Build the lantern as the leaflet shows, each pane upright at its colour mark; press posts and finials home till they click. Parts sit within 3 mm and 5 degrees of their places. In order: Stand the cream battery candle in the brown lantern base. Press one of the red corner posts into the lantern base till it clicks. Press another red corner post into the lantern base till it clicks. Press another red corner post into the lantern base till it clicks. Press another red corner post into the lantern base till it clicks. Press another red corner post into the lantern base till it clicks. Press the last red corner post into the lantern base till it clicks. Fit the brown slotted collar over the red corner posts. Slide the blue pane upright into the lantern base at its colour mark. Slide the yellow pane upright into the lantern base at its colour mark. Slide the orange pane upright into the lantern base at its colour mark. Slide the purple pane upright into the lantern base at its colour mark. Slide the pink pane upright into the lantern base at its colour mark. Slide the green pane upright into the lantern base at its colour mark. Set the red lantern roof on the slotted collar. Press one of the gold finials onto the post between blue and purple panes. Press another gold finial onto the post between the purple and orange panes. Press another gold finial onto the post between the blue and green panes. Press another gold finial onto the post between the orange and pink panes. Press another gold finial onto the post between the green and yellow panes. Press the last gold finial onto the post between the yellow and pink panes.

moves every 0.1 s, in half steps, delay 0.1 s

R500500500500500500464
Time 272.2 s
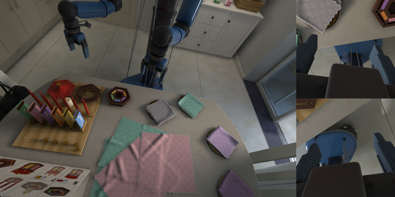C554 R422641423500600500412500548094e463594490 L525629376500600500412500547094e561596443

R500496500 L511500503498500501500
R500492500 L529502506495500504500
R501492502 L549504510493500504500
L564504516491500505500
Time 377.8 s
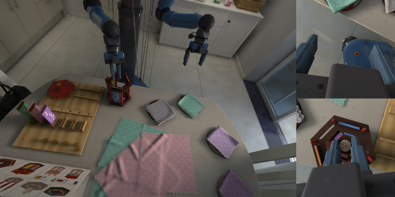C554 R475641378514587452404499470022e435598479 L590632417504597474401500484094e540598492

R408502447487516500500
R410502447487514500500
R409502445487514500500
R407502445487516498500
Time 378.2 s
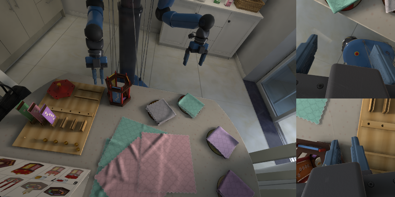C554 R455641366509582443402498481022e439598478 L590632417504597474401500484094e540598492

R406504448487516498500
R408502447487514500500
R407502445487514500500
R407500445487514500500
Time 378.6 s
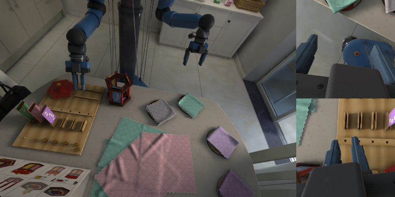C554 R434642354503576435400498492022e442599471 L590632417504597474401500484094e540598492

R408500447487516500500
R408502447487516498500
R410504449487514498500
R415506449489514499500
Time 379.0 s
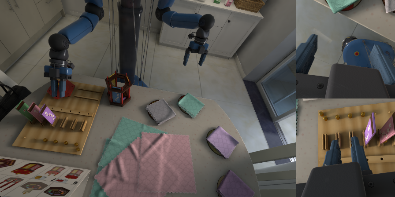C554 R416642343498570429400499502022e440599463 L590632417504597474401500484094e540598492

R431510461492512501500
R457514476494508500500
R479514488
R492506496
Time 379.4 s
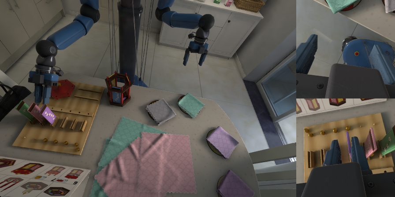C554 R403645335493566425400500510022e436598454 L589632417504597474401500484094e540598492

hold
hold
hold
R500510487
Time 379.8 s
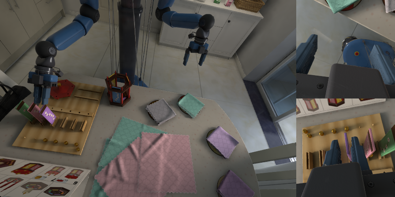C554 R403645336493566425400500510022e436598454 L590632417504597474401500484094e540598493

R498520475
R495522470
R497520476
R498512486
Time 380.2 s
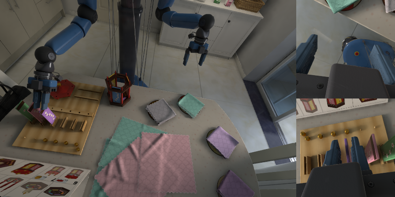C554 R402649330493566425400500510022e435597449 L590632417504597474401500484094e540598493

hold
hold
R501498502498500501478
hold
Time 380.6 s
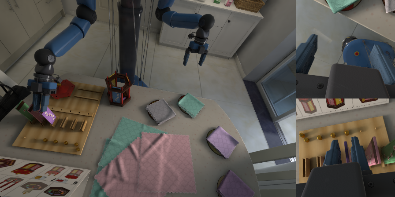C554 R402650329493566425400500510022e434597447 L590632417504597474401500484094e540598492

hold
hold
hold
hold
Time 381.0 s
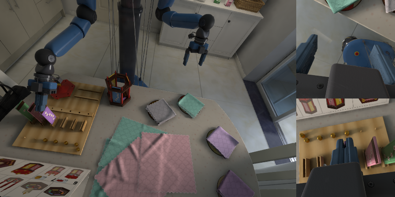C554 R403650329493565425400500510004e434597447 L590632417504597474401500484094e540598493

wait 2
R500476500
R500452500
R505432503500502500500
R513422507
